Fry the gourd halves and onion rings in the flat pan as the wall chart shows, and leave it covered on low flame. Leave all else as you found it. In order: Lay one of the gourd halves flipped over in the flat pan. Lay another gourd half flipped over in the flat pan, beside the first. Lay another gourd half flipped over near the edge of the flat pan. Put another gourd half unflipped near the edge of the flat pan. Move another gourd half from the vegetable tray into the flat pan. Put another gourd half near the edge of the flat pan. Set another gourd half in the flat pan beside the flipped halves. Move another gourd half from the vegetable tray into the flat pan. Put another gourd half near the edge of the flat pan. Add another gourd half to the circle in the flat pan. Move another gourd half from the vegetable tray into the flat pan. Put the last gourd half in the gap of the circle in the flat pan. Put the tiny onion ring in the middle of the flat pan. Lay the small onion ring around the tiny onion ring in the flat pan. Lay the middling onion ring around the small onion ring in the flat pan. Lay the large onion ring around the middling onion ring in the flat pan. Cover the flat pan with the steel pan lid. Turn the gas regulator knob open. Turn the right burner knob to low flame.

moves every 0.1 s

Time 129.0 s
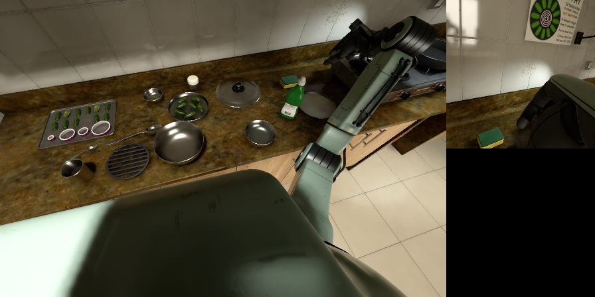C558 R601588407470585543553477582017t519531649i520581650m508552589r486548579e571610309 E576558

B452500498
B455500498
B458500497
B461501497
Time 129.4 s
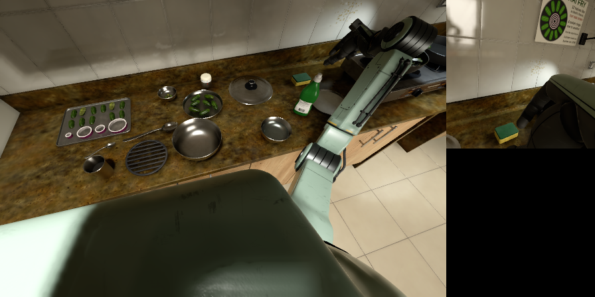C558 R601588407470585543553477582017t519531649i520581650m508552589r486548579e571610309 E576558

B465500498
B469500501
B472500500
B475500498
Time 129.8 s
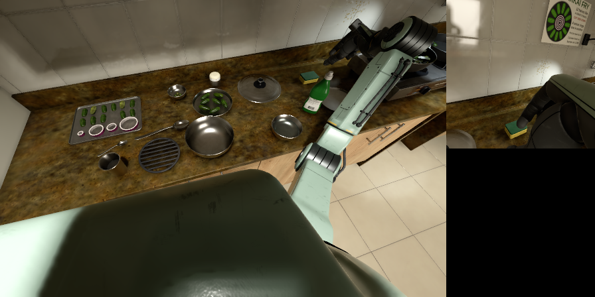C558 R601588407470585543553477582017t519531649i520581650m508552589r486548579e570610308 E576558

B478500499
B483500499
B487500499
B491500500
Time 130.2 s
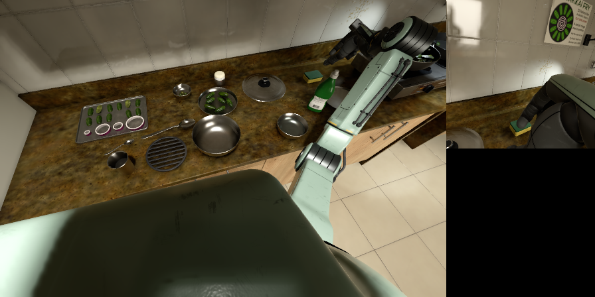C558 R601588407470585543553477582017t519531649i520581650m508552589r486548579e570610308 E576558

B494500500
hold
hold
hold
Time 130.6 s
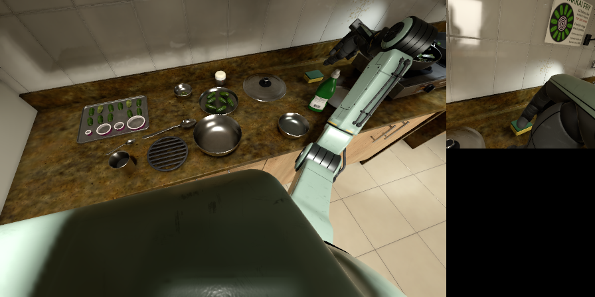C558 R601588407470585543553477582017t519531649i520581650m508552589r486548579e569610308 E576558

hold
hold
hold
B501500503
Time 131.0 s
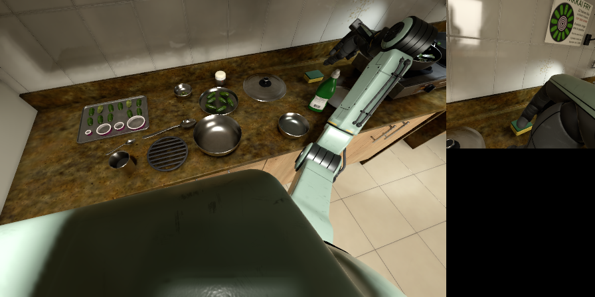C558 R601588407470585543553477582017t519531649i520581650m508552589r486548579e569610308 E576558

B502500509
B504500518
B506500526
R499500501 B507500534
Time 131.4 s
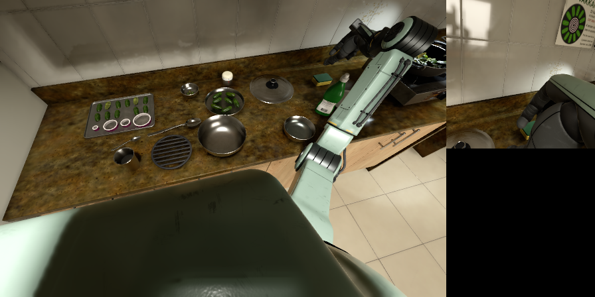C557 R601588407470585543553477582017t519531649i520581650m508552589r486548579e569610307 E576558

R499500501 B509500541
B511500547
B512501552
R500501500 B513501557
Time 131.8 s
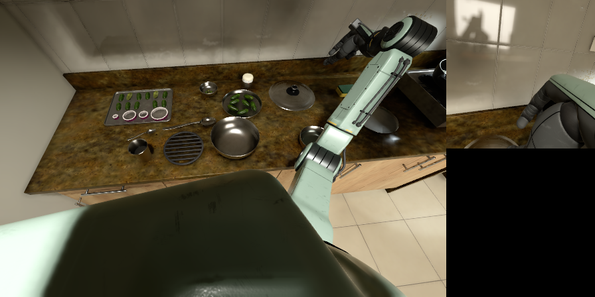C557 R600588407470585543553477582017t519531649i520581650m508552589r486548579e570610306 E576558

R499500501 B514501561
R499500501 B514501563
B515501565
B515501566
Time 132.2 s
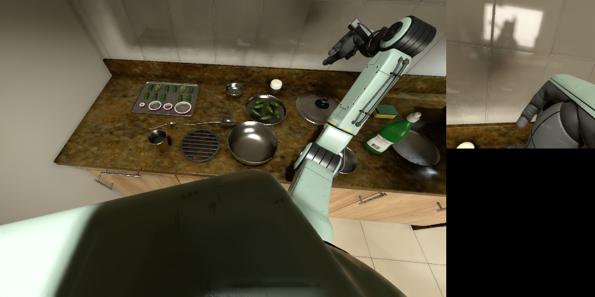C558 R600589408470585543553477582017t519531649i520581650m508552589r486548579e569610308 E576558

B515501566
B515501564
B514501561
B513501558
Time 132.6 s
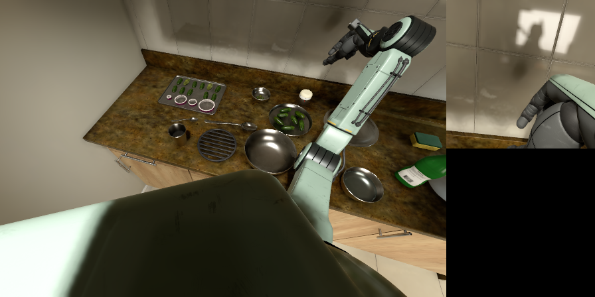C558 R600589408470585543553477582017t519531649i520581650m508552589r486548579e569610306 E576558

B512501554
B511501548
B510501541
R501499499 B508501534
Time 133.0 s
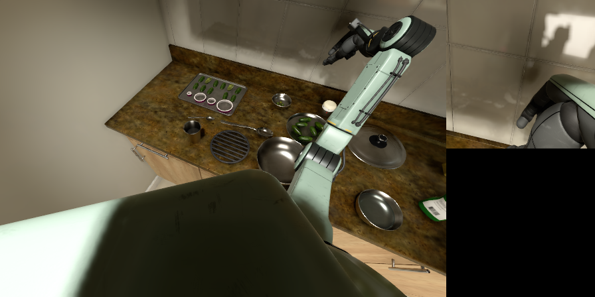C558 R600589408470585543553477582017t519531649i520581650m508552589r486548579e569610307 E576558

B506500527
B504500520
R500500498 B503500512
R501500498
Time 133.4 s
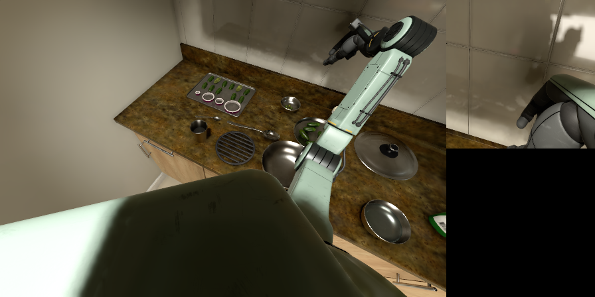C558 R600589407470585543553477582017t519531649i520581650m508552589r486548579e569610308 E576558

hold
hold
hold
hold
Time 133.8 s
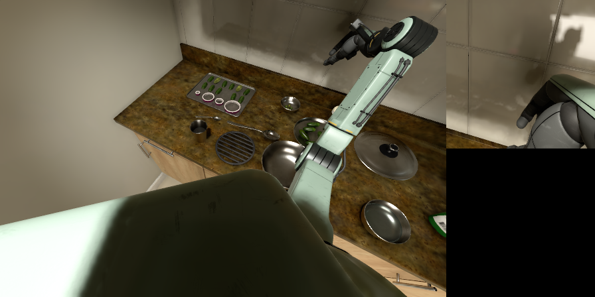C558 R601588407470585543553477582017t519531649i520581650m508552589r486548579e569610308 E576558

hold
R487510509500493494500
R473520518500485488500
R464526524501482485500
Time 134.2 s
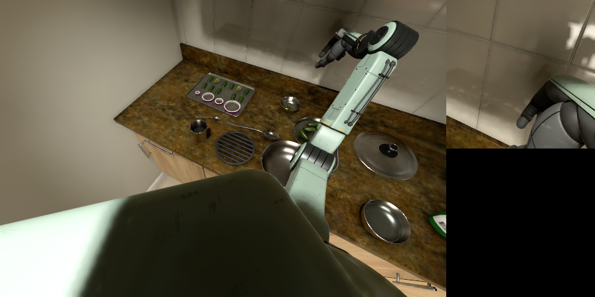C557 R593594412474588539537472588017t519531649i520581650m508552589r486548579e566611309 E576558

R463527525501481484500
R463528525501480483500
R463527523502480483500
R462527523502480484500
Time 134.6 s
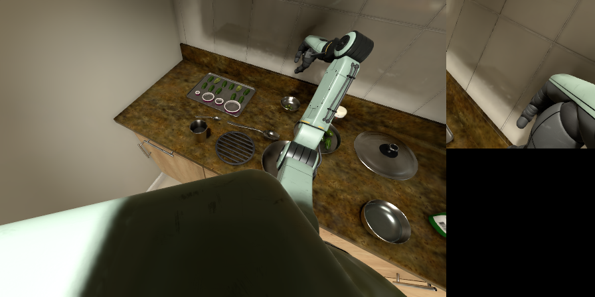C557 R577607423487593535501465594017t519531649i520581650m508552589r486548579e557614313 E576558

R463527523502481484500
R463527523502481483500
R463527522502481483500
R463526521503481484500
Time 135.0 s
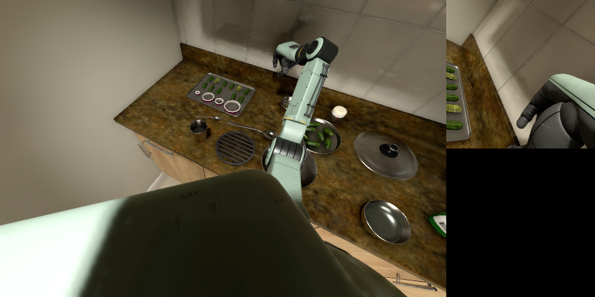C558 R561619433501594535465467588017t519531649i520581650m508552589r486548579e548614317 E576558

R463527521503480484500
R462527521503480483500
R462527521503481483500
R462528520504481484500
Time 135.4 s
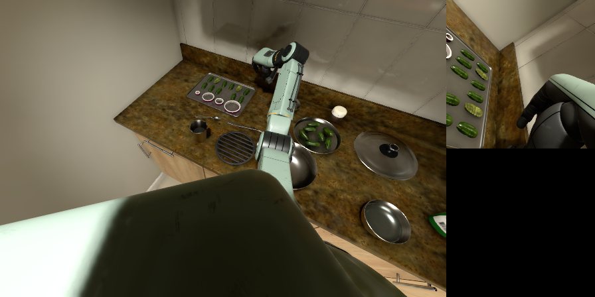C558 R545632443513590541433477571017t519531649i520581650m508552589r486548579e540612321 E576558

R462528519504481484500
R462528518504481484500
R461528517504481484500
R465524516504482485500
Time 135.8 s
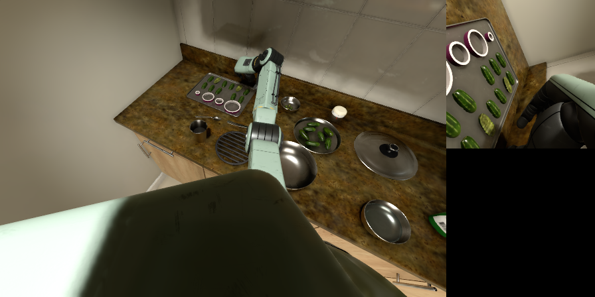C558 R529644451521584551412493547017t519531649i520581650m508552589r486548579e531607327 E576558

R471520513504485487500
R484511507503492493500
hold
R501499499
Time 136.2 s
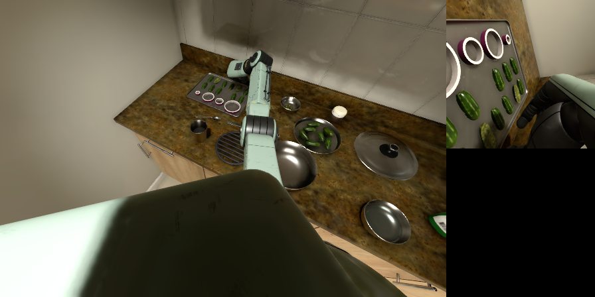C558 R523648454523580556407500538017t520531649i520581650m508552589r486548579e527602329 E576558

hold
R500501500501500500500
R500508500506504498500
R499517499511508496500
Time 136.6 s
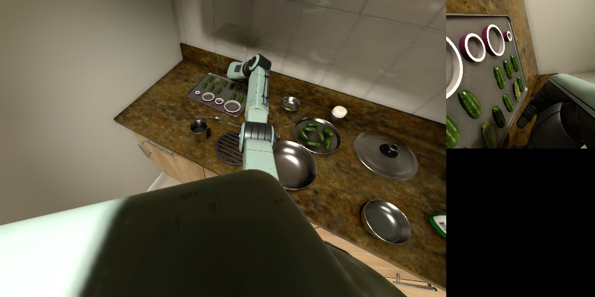C558 R523650454527576559409499542017t519531649i520581650m508552589r486548579e526607327 E576558

R498521498513509495500
R499520499514508494500
R499520499511506496500
R499519499507504498500
